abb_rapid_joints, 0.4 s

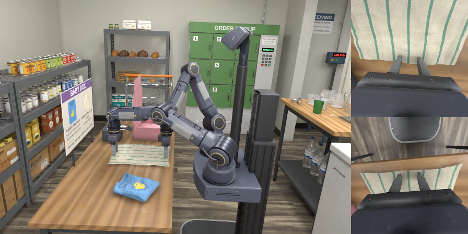R joints -23 30 8 122 -32 44 55, 337 -61 14, 0 0 -100, -3 100 0, 41. L joints -28 76 -11 33 -8 79 28, 627 -52 14, 0 0 -100, -3 100 0, 41. Torso joints 416. Base. Camera 251 1308 666, 3 -95 -30, -100 -4 4
T_ROB_R: MoveAbsJ [-23.1,30.3,7.8,121.7,-31.9,43.5,54.9], vmax, fine, tool0;
T_ROB_R: g_MoveTo 40.9;
T_ROB_L: MoveAbsJ [-28.0,76.2,-11.3,33.4,-7.5,78.9,28.2], vmax, fine, tool0;
T_ROB_L: g_MoveTo 41.3;
Set_torso [416.4];
Set_base [0.0,0.0,0.0];

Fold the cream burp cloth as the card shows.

T_ROB_R: MoveAbsJ [-23.0,30.5,7.8,121.8,-31.9,43.2,54.8], vmax, fine, tool0;
T_ROB_R: g_MoveTo 36.9;
T_ROB_L: MoveAbsJ [-27.8,77.0,-11.2,32.0,-7.5,80.1,28.0], vmax, fine, tool0;
T_ROB_L: g_MoveTo 41.2;
Set_base [0.0,0.2,0.0];
